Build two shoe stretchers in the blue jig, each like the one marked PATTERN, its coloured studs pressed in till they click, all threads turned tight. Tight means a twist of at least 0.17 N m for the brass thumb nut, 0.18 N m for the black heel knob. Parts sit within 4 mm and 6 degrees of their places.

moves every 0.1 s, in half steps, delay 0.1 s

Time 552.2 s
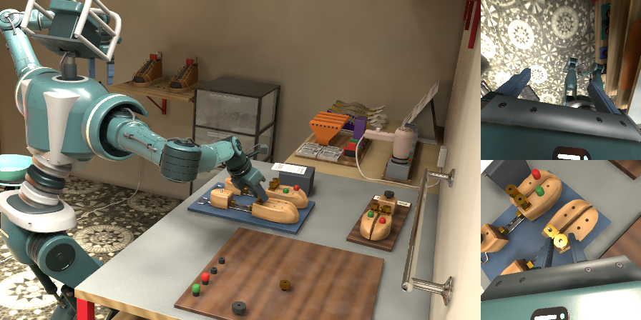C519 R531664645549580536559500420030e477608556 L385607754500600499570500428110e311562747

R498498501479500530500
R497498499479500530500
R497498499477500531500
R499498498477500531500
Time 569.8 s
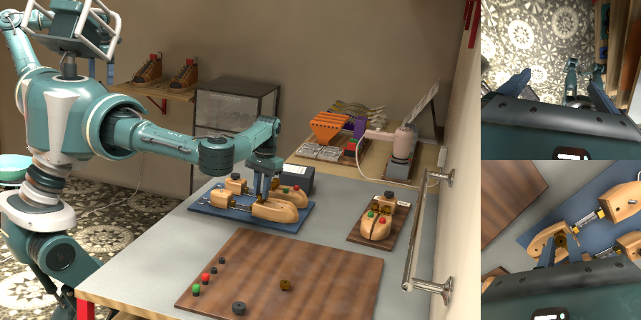C519 R530663645499600500428499569023e496611577 L385607754500600499570500428110e311562747

R500500500499600498500
R500500500499610498500
R500500500499610498500
R500500500499610498500
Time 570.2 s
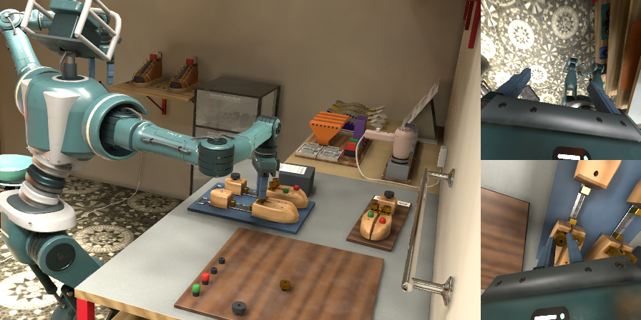C519 R530663645499600501490499600023e496612577 L385607754500600499570500428110e311562747

R500500500499610498500
R500500500498612501500
R500500500498612501500
R500500500499610498500e503494501
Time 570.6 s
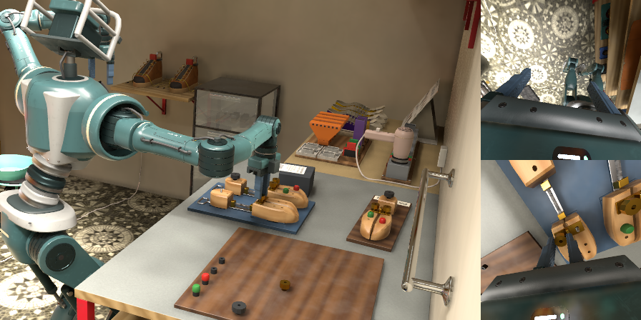C519 R530663645499600501566500575023e496612577 L385607754500600499570500428110e311562747

R500500500499610498500
R500500500499610498500
R499500498499612498500
R499500498499612498500
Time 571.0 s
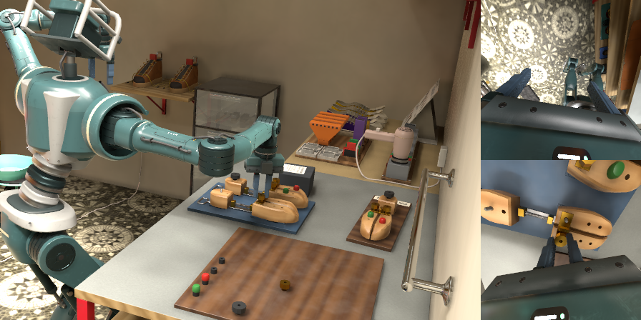C519 R530663645499600500600501505023e496611577 L385607754500600499570500428110e311562747

R499500498500610500500
R500500500500610500500
R500500500497612499500
R500500500497612499500e503496501
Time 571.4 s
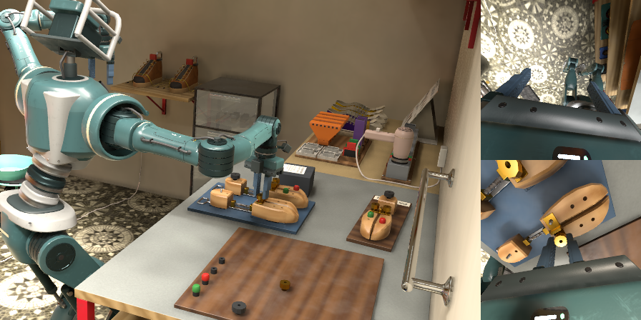C519 R530663645499600501572501431023e496612577 L385607754500600499570500428110e311562747

R500500500499612498500
R500500500499612498500
R500500500499610498500
R500500500499608498500
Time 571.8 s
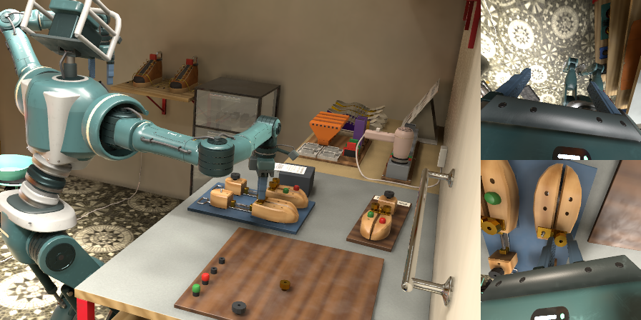C519 R530663645499600501498501400023e496612577 L385607754500600499570500428110e311562747

R498500501498612501500
R498500501498612501500
R498500501499612498500
R500500500499610498500e503494501
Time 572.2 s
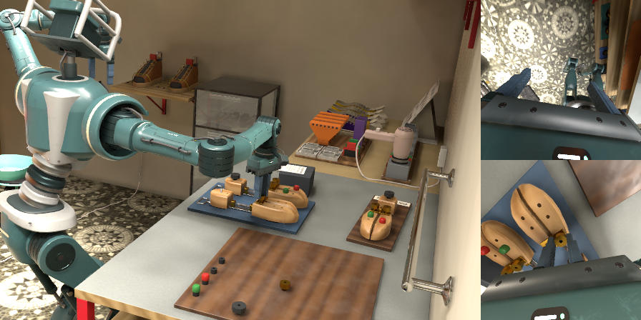C519 R530663645499600500426500432023e496612577 L385607754500600499570500428110e311562747

R500500500500610500500
R500500500500610500500
R500500500500586500500
R501500502500542500500
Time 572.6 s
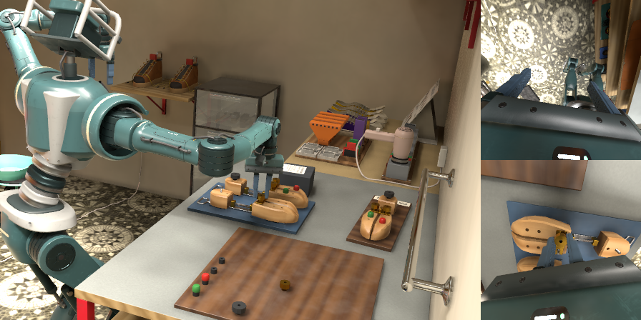C519 R530663645499600500400499505023e496611577 L385607754500600499570500428110e311562747

hold
hold
R500500500500452500510
R500500500500402500507
